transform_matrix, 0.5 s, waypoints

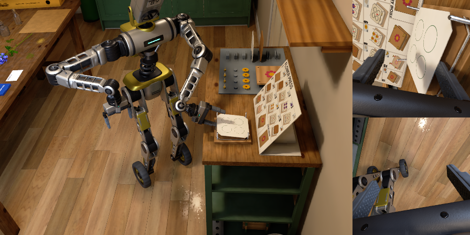R 300 -340 124, 0 0 -100, 0 -100 0, 110. L 563 79 96, 57 73 -38, -24 -30 -92, 82. Base. Camera 1560 -718 1253, -65 36 -67, 54 84 -8
right matrix: 1.000 -0.001 0.000 0.300 -0.001 -1.000 0.001 -0.340 0.000 -0.001 -1.000 0.124; gripper: 0.110
left matrix: 0.790 -0.235 0.566 0.563 -0.613 -0.302 0.730 0.079 -0.001 -0.924 -0.383 0.096; gripper: 0.082
base: 0.000 0.000 0.000

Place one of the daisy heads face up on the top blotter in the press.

right matrix: 1.000 -0.001 -0.001 0.301 -0.001 -1.000 0.001 -0.340 -0.001 -0.001 -1.000 0.125
left matrix: 0.790 -0.235 0.566 0.559 -0.613 -0.301 0.731 0.074 -0.001 -0.924 -0.382 0.096; gripper: 0.099
